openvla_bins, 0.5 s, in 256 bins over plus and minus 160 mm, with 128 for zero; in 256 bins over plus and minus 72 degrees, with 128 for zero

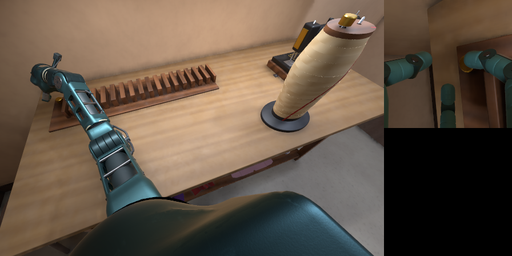R -583 -159 637, -65 14 75, 61 68 41, 43, tips 0 -29 152, 26 15 152, -26 15 152. Base. Head -36 54. Camera 505, 0 -59 -81

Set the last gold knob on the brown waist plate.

117 138 150 129 124 124 73 128 128 128 128 128 128 128 128 128 128 128 128 128 128
